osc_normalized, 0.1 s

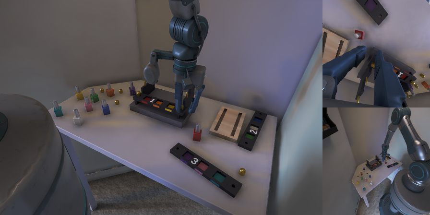R 496 -195 102, 0 3 -100, -16 99 3, 27. Camera 7 -354 475, 73 35 -59, 42 -91 -1

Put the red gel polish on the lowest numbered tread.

[-0.031, -0.099, -0.015, -0.006, 0.004, 0.027, 0.40]
